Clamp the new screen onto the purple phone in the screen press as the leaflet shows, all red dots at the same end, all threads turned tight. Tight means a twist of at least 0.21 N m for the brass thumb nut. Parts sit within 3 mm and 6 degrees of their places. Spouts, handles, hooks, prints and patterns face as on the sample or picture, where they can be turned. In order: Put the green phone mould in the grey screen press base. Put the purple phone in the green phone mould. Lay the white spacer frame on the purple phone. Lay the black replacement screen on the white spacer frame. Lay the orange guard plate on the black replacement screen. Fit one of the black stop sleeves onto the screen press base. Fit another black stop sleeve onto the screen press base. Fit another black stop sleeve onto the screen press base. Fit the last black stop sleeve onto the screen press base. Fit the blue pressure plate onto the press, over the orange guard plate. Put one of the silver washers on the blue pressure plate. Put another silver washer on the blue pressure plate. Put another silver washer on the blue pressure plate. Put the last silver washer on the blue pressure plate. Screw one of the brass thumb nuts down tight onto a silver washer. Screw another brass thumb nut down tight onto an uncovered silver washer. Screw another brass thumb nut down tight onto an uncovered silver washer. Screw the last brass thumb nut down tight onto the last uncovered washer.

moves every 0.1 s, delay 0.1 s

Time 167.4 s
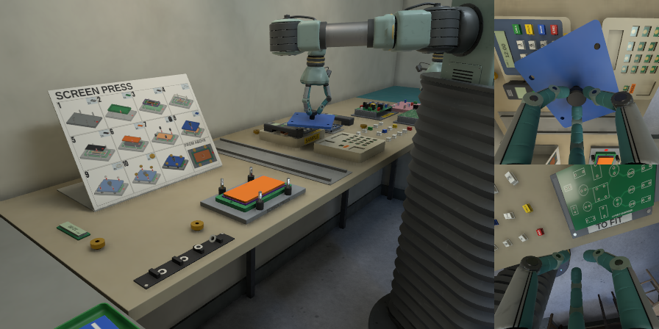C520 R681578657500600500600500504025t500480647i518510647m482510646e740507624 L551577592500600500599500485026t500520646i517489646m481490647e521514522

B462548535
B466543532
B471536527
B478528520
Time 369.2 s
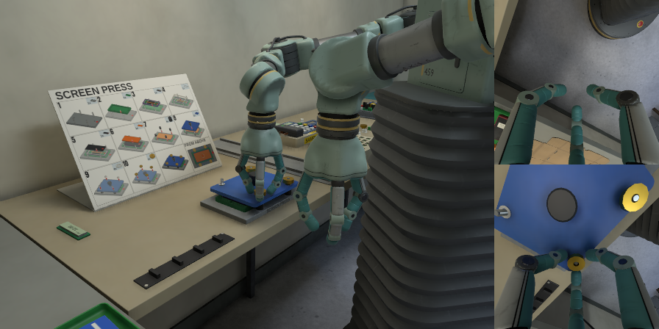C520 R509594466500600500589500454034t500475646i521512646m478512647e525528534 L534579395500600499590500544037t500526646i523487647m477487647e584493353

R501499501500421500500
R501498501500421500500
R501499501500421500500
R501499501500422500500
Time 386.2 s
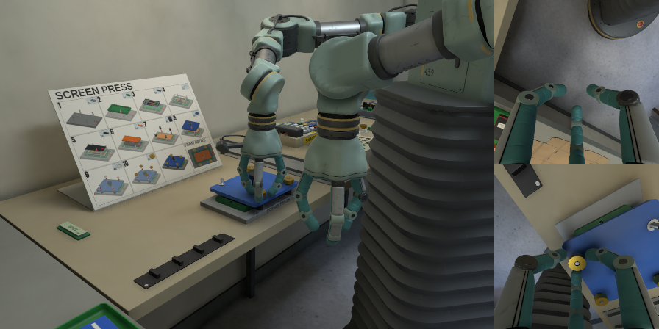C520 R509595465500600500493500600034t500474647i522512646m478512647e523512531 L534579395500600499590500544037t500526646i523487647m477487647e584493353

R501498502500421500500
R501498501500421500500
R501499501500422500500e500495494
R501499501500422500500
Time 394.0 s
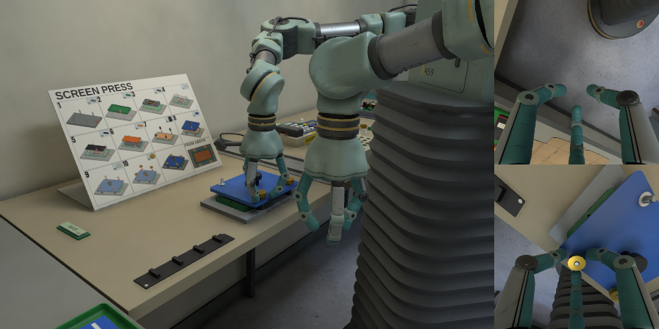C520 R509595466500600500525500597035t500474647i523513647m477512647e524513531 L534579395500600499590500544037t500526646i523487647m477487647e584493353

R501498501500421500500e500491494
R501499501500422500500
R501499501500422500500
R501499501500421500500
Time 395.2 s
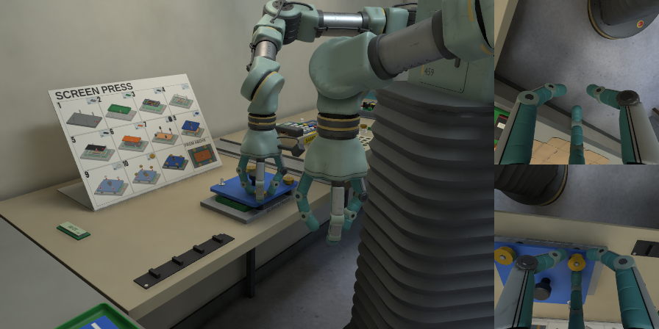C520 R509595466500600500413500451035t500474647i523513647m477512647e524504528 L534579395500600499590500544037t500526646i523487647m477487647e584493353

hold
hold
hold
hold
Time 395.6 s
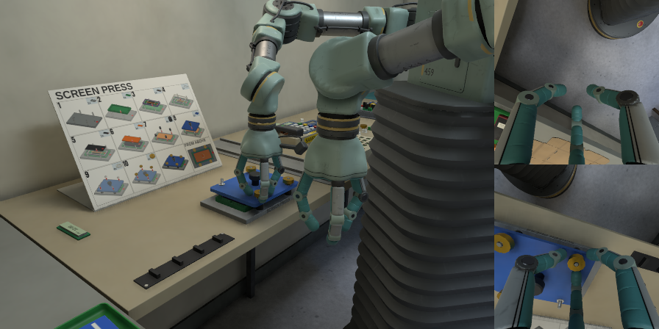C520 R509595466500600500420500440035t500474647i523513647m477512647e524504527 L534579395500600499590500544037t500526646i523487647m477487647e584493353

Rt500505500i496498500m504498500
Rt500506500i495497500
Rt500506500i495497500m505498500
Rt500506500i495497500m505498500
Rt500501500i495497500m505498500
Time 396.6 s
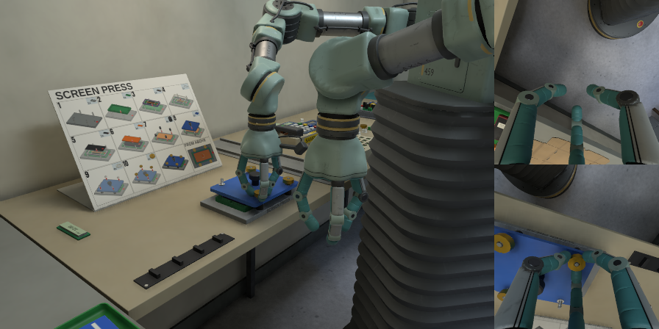C520 R509595466500600500420500440021t500482646i516509646m483509646e524504527 L534579395500600499590500544037t500526646i523487647m477487647e584493353

R501498501500528500500m513493494
R501498501500545500500
R501498501500557500500m512493494
R501498501500564500500
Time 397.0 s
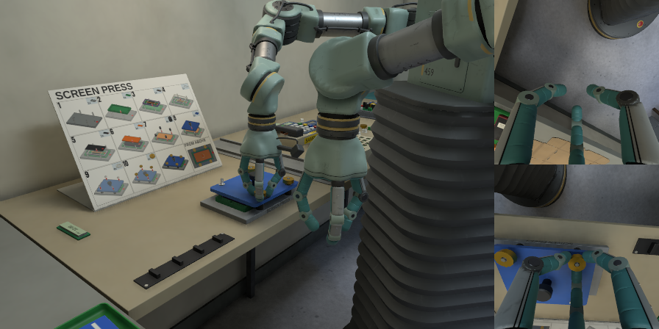C520 R509595466500600500403500475021t500482646i516509646m483510646e524505528 L534579395500600499590500544037t500526646i523487647m477487647e584493353

R501498501500567500500
R501498501500569500500e499514503
R501498501500570501500
R501498501500570501500
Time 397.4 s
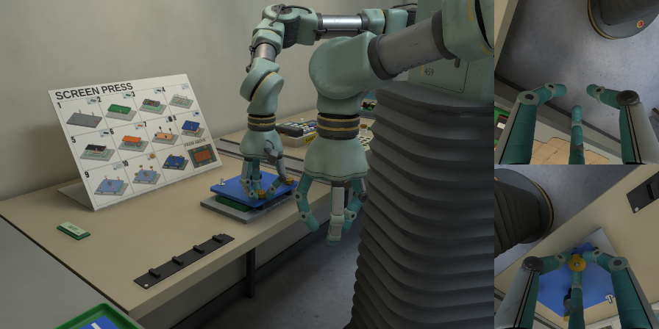C520 R509595466500600500411500546021t500482646i516509646m483510646e524508529 L534579395500600499590500544037t500526646i523487647m477487647e584493353

R501498501500570501500
R501498501499569500500
R501498502499569500500
R501498502499569500500
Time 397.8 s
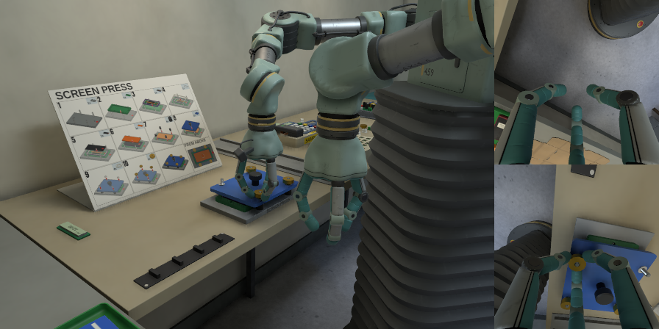C520 R509595465500600500458500591021t500482646i516509647m483510646e523511530 L534579395500600499590500544037t500526646i523487647m477487647e584493353

R502498502500570500500
R502498501500570500500
R502498501500570500500t500512495i484492492m513492493
R502498501500569500500t500513494i482491490m515491492
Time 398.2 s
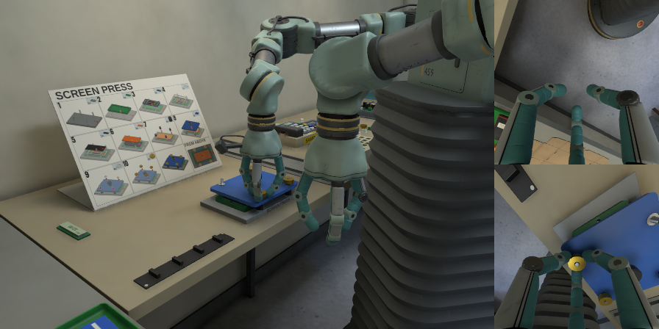C520 R509595466500600500531500595021t500482646i517509647m484510646e523514532 L534579395500600499590500544037t500526646i523487647m477487647e584493353

R502498501500569500500t500514493i480491489m516489491
R502498501500569500500
R502498501500569500500t500515493m515490491
R502498502500563500500
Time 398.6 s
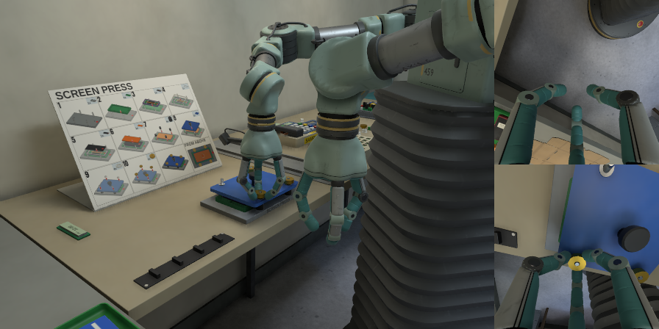C520 R509595465500600500591500540021t500482647i517508646m485510646e524519533 L534579395500600499590500544037t500526646i523487647m477487647e584493353

R502498502500553500500i480493489m514489492
R502498502500536500500
Ri479496490m512486492
Ri479499490m511484491
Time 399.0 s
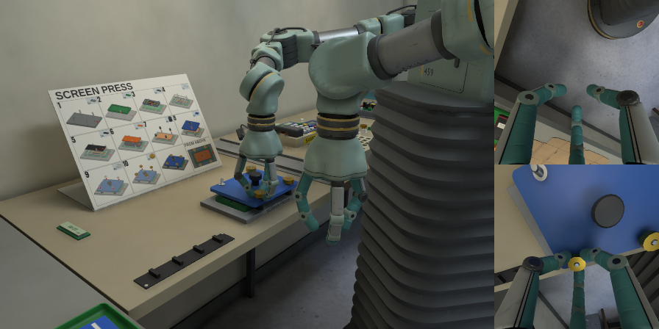C520 R509595466500600500600500495020t500482646i517504645m486513646e524522534 L534579395500600499590500544037t500526646i523487647m477487647e584493353

Rm511482491
Ri478500491m510482491
hold
Rt500511495i485497493m510490494
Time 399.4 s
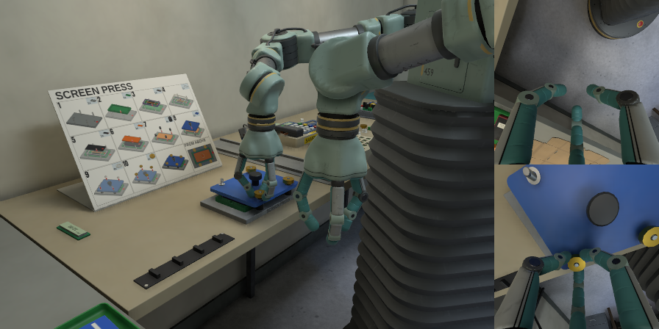C520 R509595466500600500600500492020t500482646i517504646m486512646e524522534 L534579395500600499590500544037t500526646i523487647m477487647e584493353

R502498500500498500500t500504498i494500498m503495498
R502498500500497500500t500499500i501500500m500501500
R502498500500499500500t500498500i502501500m498501500
R502498501500501500500t500497500i502502500m497501500
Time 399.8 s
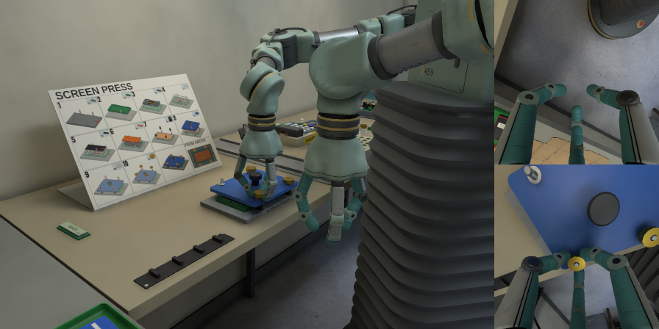C520 R509595466500600500600500494023t500480647i519504646m485514646e524522533 L534579395500600499590500544037t500526646i523487647m477487647e584493353

Rt500497500i503503500m496502500
Rt500495499i503506500m495500500
R500499501499501500500i502506500
Rt500498500i501505500m497499500
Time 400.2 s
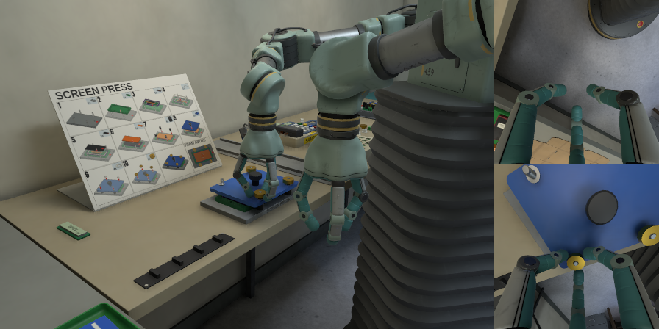C520 R509595466500600500600500493033t500475646i522509646m480514646e524522533 L534579395500600499590500544037t500526646i523487647m477487647e584493353

hold
Ri500502500m498499500
Rt500504500i497499500m502497500
Rt500505500i496499500
Rt500505500m503498501
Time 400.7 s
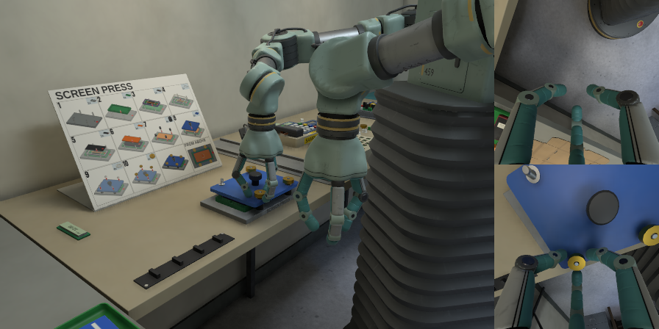C520 R509595466500600500600500492032t500476647i521512646m479512646e524522534 L534579395500600499590500544037t500526646i523487647m477487647e584493353

Rt500505500i496498500m503498500
Rt500505500m504498500
Rt500500499i499499500m504497500
Rt500499499i501500500m504498500
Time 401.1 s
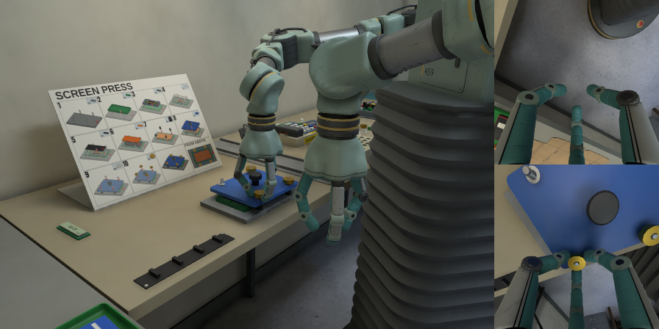C520 R509595466500600500600500492024t500480647i518511647m482510646e524522534 L534579395500600499590500544037t500526646i523487647m477487647e584493353

R502499501t500505498i495497498m504498498
Rt500512496i489494495m509495495
Rt500513495i486492493m511494493
Ri488492494
R502498501500497500500m511493494
R502498501500493500500
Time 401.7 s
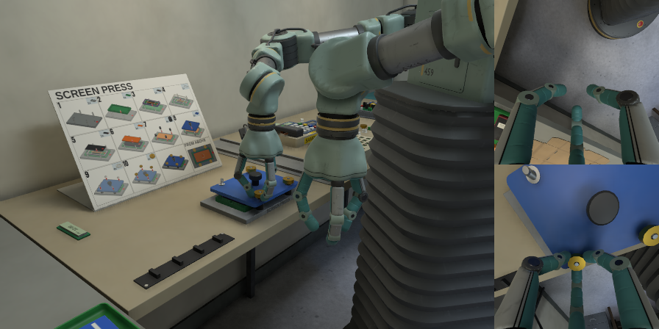C520 R509595466500600500600500493021t500481646i517510646m484509646e524522534 L534579395500600499590500544037t500526646i523487647m477487647e584493353

R502498501500489500500
R502498501500486500500t500512495i488492494m512493494
R502498501500486500500t500513495i487490493m514493493
R502498501500487500500t500515494i486489492m516492492
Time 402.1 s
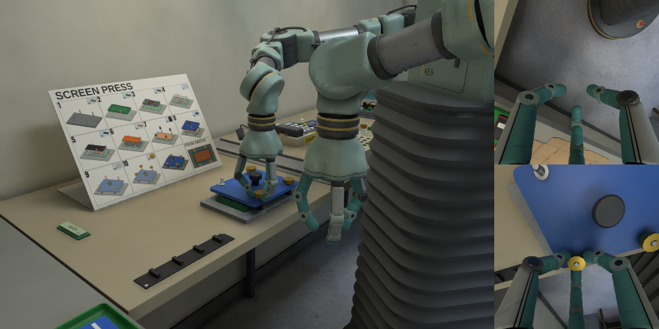C520 R509595466500600500600500503021t500481647i516511646m483508646e524521534 L534579395500600499590500544037t500526646i523487647m477487647e584493353

R501498500500491500500t500516493i485488491m517492491
Rt500515493m518493491
R502498500i487488492
hold
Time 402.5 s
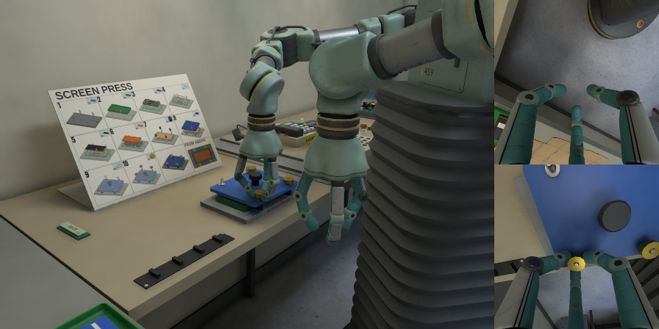C520 R509595466500600500599500512021t500482647i515510646m483508646e524521533 L534579395500600499590500544037t500526646i523487647m477487647e584493353

hold
R502498500500497500500t500511495i490491494m514495493
R502498500500495500500t500504498i496497498m505498498
R502498500500492500500t500499500i501500500m499500500
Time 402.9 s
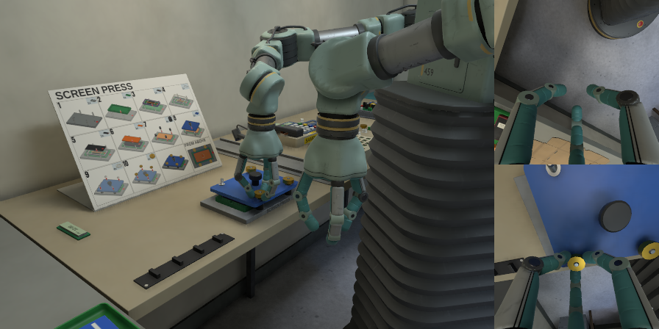C520 R509595466500600500599500514022t500481647i516510646m482508646e524520533 L534579395500600499590500544037t500526646i523487647m477487647e584493353

R502498500500490500500t500498500i502501500m498501500
Rt500497500i503501500m498502500
R501499501499495500500t500497500i503502500m497503500
Rt500496499i504502500m497503500
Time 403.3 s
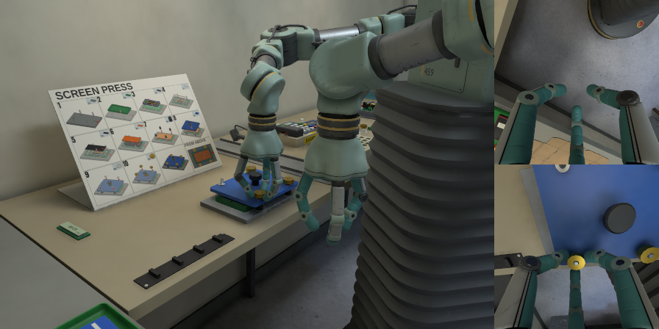C520 R510595466500600500598500522028t500477647i518512646m480509646e524520533 L534579395500600499590500544037t500526646i523487647m477487647e585493353

R500499502m498503500
hold
Rm499502500
Rt500504500i498498500m504499500
Ri497497500
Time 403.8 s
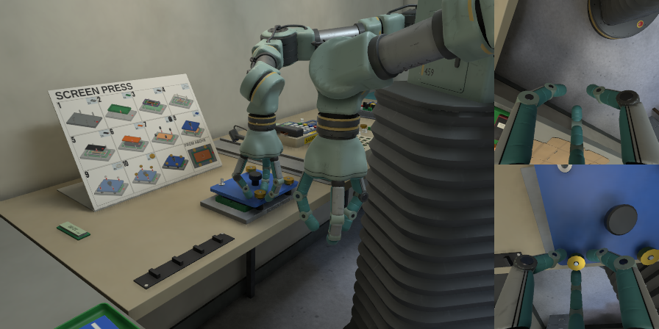C520 R509595466500600500597500523035t500474646i522513646m478512646e524520533 L534579395500600499590500544037t500526646i523487647m477487647e584493353

Rt500505500
Rt500505500i497498500m504498500
Rt500505500i497498500m504498500
Rt500499500i496498500m504498500
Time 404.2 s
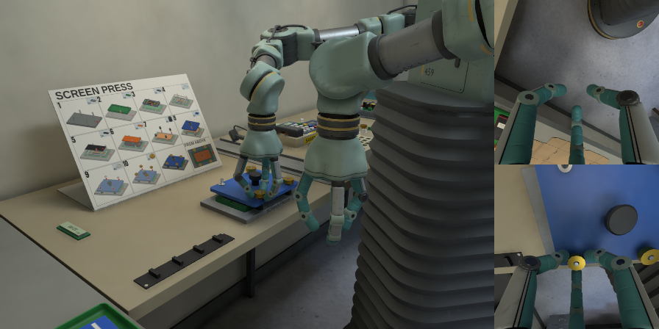C520 R509595466500600500597500523026t500479647i519511646m482510646e524520533 L534579395500600499590500544037t500526646i523487647m477487647e584493353

Rt500501499i500500501m501500500
Rt500507497i493496497m507496496
Rt500514494i486492492m514492492
Rt500517492i482490489m518489489
R501498501500501500500t500516493
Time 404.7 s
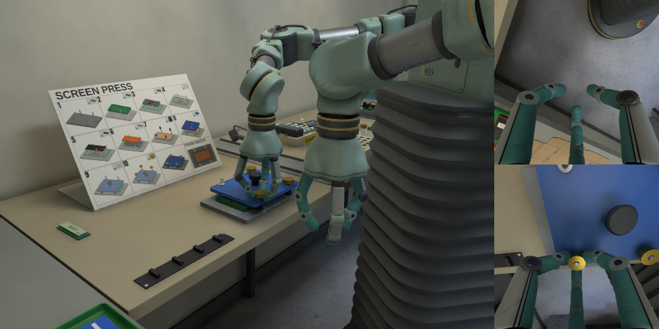C520 R509595466500600500597500523021t500481646i516509646m484509646e524520533 L534579395500600499590500544037t500526646i523487647m477487647e584493353

R502498501500507500500
R502498501500515500500
R502498501500524500500
R502498501500531500500t500514494i484492492m515490492
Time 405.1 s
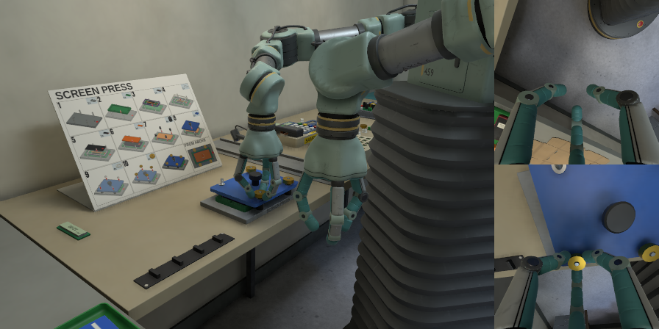C520 R509595466500600500599500511021t500481646i517508646m485510646e524521533 L534579395500600499590500544037t500526646i523487647m477487647e584493353

R502498501500535500500t500515493i482492490m516488490
R501498501500537500500i481494490m515487490e502513500
R501498501500537500500i479496490m514485490
R501498501500537500500i478498490m513484490
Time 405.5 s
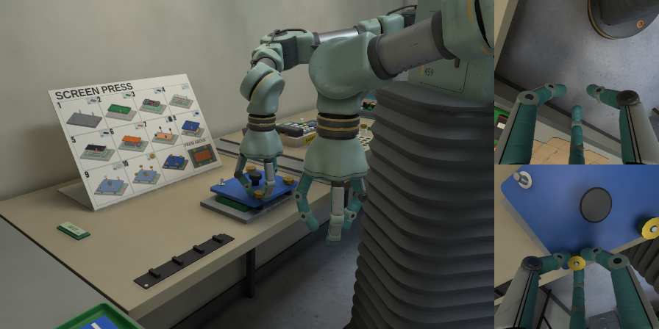C520 R509595466500600500596500473020t500482646i519505646m487512645e524524534 L534579395500600499590500544037t500526646i523487647m477487647e584493353

R502498501500534500500
R502498501500529500500i478499490m512483490
R501498501500520500500i478500490m512482490
Ri477501490m511481490
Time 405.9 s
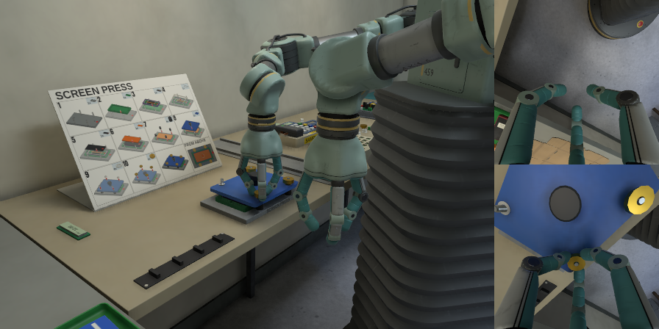C520 R509595466500600500583500444020t500482646i518504645m487512645e525526534 L534579395500600499590500544037t500526646i523487647m477487647e584493353

hold
Ri476502490m510479490
hold
Ri476503490m510478490
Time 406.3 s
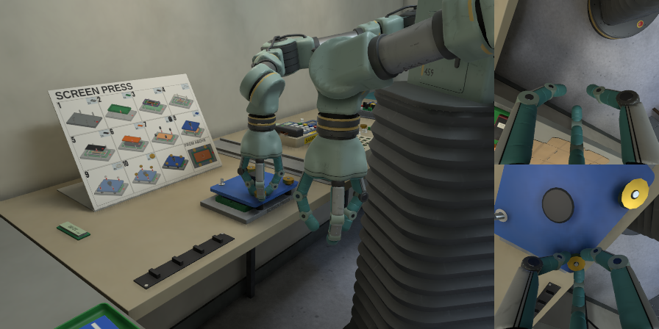C520 R509595466500600500581500441020t500481646i518505646m487512646e525527534 L534579395500600499590500544037t500526646i523487647m477487647e585493353

R501498501500502500500
R501498501500507500500t501515493i475502489m511477489
R501498501500514500500t501516492i479497489m511477488
R501498502499522500500t501516492i484492490
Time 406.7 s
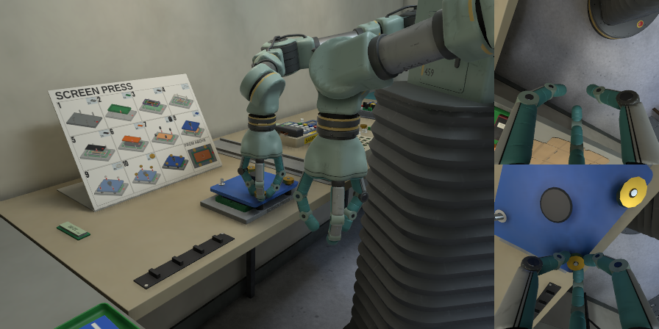C520 R509595465500600500579500439020t500481646i512513645m487511646e525527534 L534579394500600499590500544037t500526646i523487647m477487647e584493353

R501498502499529500500t501517492i485492491
R501498502500533500500
R501498502500534500500
R501498502500535500500
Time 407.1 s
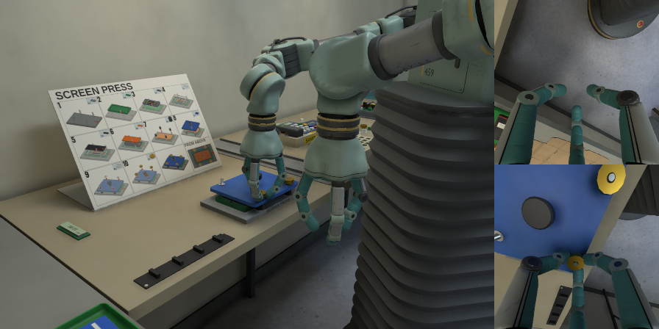C520 R509595465500600500555500416020t500480647i513511645m487511645e525529534 L534579394500600499590500544037t500526646i523487647m477487647e584493353

R501499502500534500500t501517492i484493491m510477489
R501499502500532500500
R501499503500527500500
R502499503500519500500
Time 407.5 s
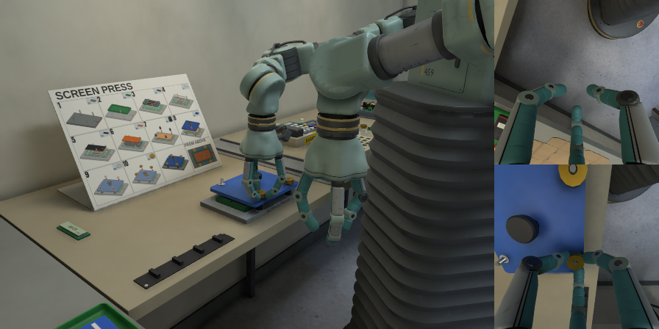C520 R509595465500600500528500404020t500479647i515510645m488511645e526531534 L534579394500600499590500544037t500526646i523487647m477487647e584493353

hold
hold
hold
hold
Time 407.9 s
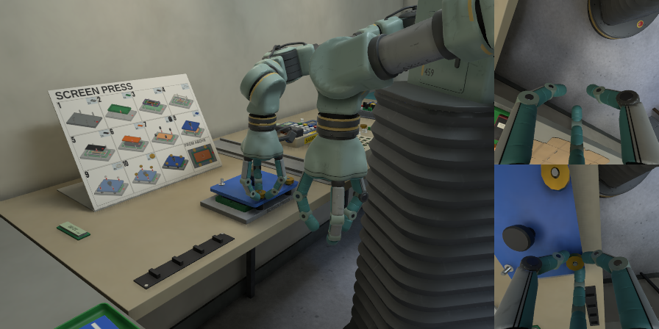C520 R510595465500600500516500401020t500479647i514508645m488513646e526532534 L534579395500600499590500544037t500526646i523487647m477487647e584493353

Rt501519490i484496492
Rt501515493i489497495m510483491
R499498503500501500500t500505498i496499498m503494498
Rt500499500i501500500m499500500
Rt500497500i501501500m498500500
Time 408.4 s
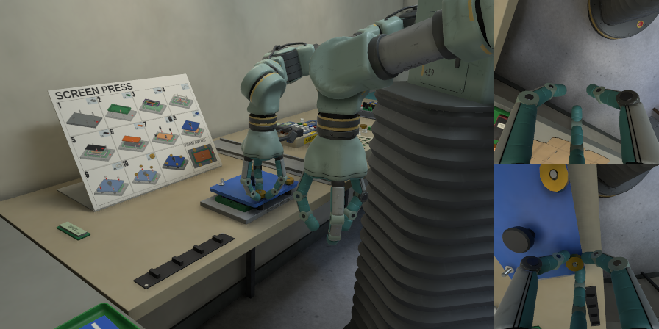C520 R510595465500600500515500401022t500479647i515509645m488515646e526533534 L534579395500600499590500544037t500526646i523487647m477487647e584493354

Rt500496500i502501500m496500500
Rt500496500i503502499m495500500
Rt500496500i506504500m492500500
R501499501t500498500i506504501m492499500
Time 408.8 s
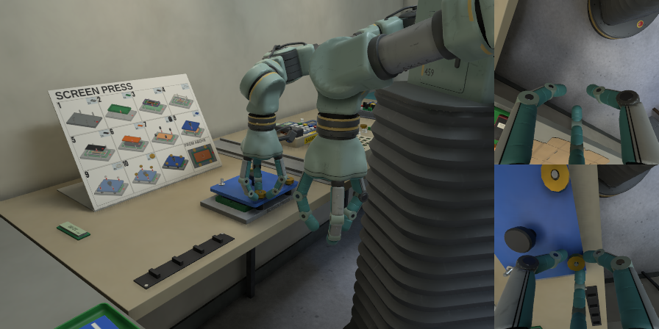C520 R509595466500600500515500401031t500474647i519511645m483516646e526532534 L534579395500600499590500544037t500526646i523487647m477487647e584493354

Ri504502502m495498501
hold
R501497501
R501487501
R502475503500499500500
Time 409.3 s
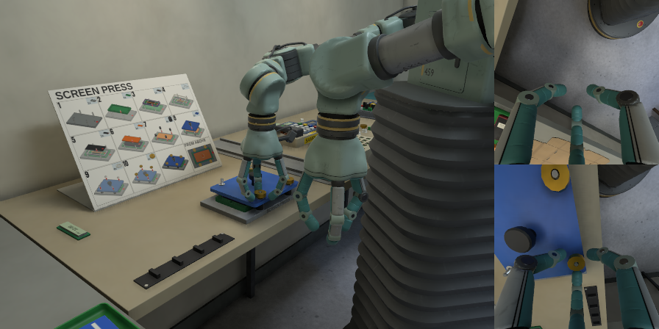C520 R509595466500600500515500401037t500473647i523513647m477514647e526532534 L534579395500600499590500544037t500526646i523487647m477487647e584493353

R507468516500496500500
R514468531500492500500
R520477549500487500500
R525486561500484500500
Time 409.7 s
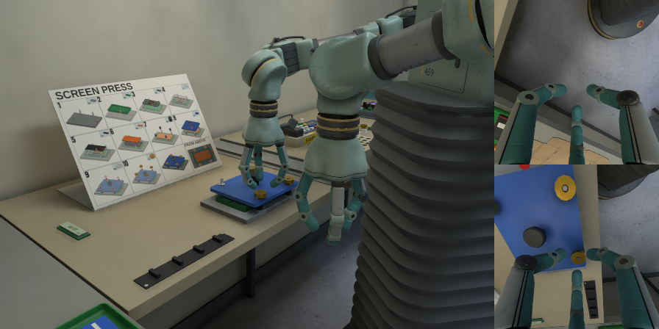C520 R512586471499600500520500402037t500473647i523513647m477514647e525526542 L534579394500600499590500544037t500526646i523487647m477487647e584493353

R528494568500482499500
R530498570500481499500
R530499571500481499500
R530499571500480500500
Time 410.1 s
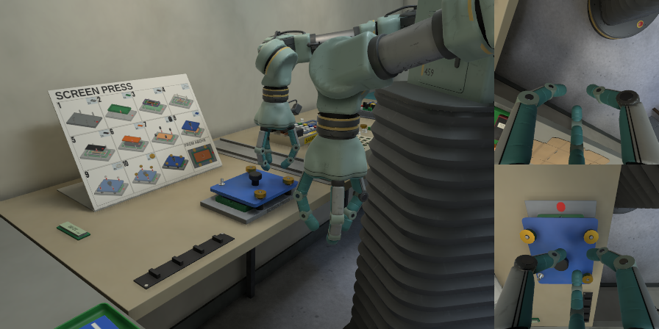C520 R519584488499600500536500407037t500473647i523513647m478514647e527525559 L534578395500600499590500544037t500526646i523487647m477487647e584493353

R530499571500480500500
R530499571501480500500
R530499571501481499500
R530499570501481499500
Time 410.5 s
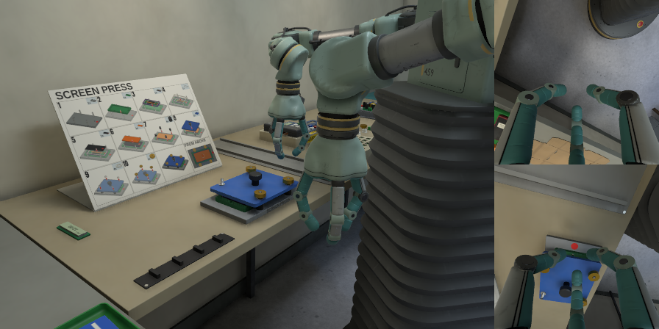C520 R528584511499600499555500417037t500473647i523513647m478514647e536522581 L534579395500600499590500544037t500526646i523487647m477487647e584493353

R530499570500481499500
R530499570500481500500
R530499570500481500500
R530499570500481500500
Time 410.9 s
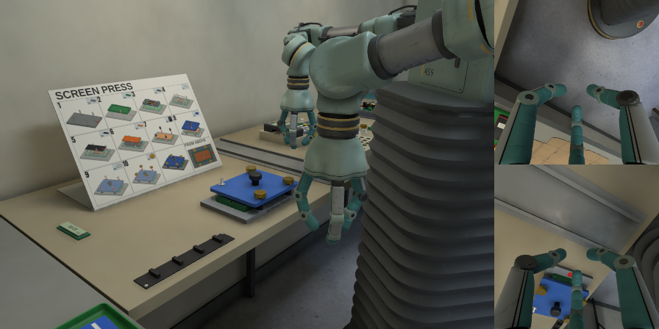C520 R538584535500600500573500432037t500473647i523513647m478514647e556518606 L534579395500600499590500544037t500526646i523487647m477487647e584493353

R530499570501480500500
R530499570501480500500
R530498570501480500500
R530499569500480500500
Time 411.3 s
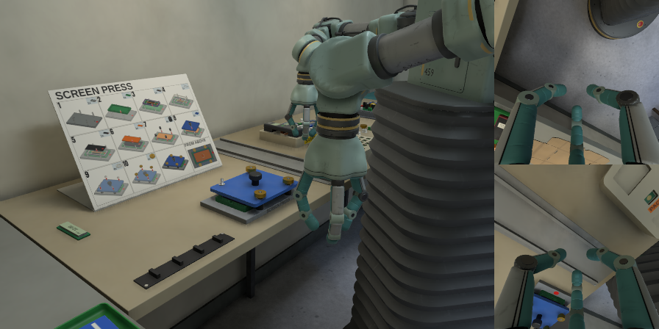C520 R546584555500600500584500446037t500473647i523513647m478514647e574515619 L534578395500600499590500544037t500526646i523487647m477487647e584493353

R531499569500480500500
R532499569500480500500
R535498568501479500500e583485509
R537498566501478500500
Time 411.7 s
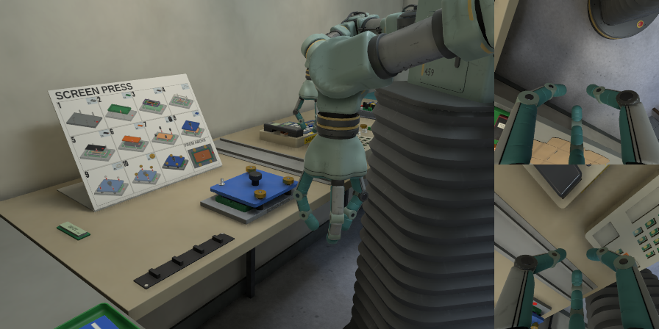C520 R557584579500600499595500468037t500473647i523513647m478514647e609508628 L534578395500600499590500544037t500526646i523487647m477487647e584493354

R541498563501476500500
R544499560500475500500
R546499559501474500500
R546499558501474500500e562478485
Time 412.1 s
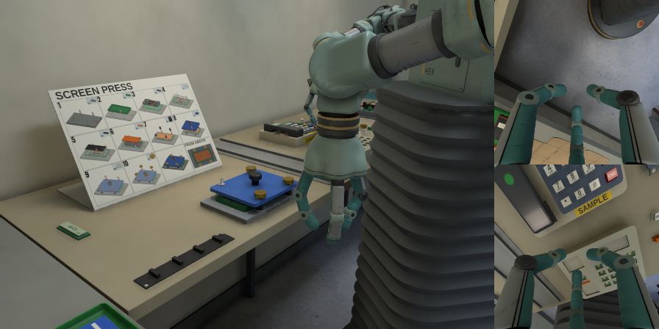C520 R568584597500600499599500490037t500473647i523513647m477514647e628504627 L534578395500600499590500544037t500526646i523487647m477487647e584493354

R547498557501474500500
R547498557500474500500
R547498557500474500500
R547499557500474500500e533483483
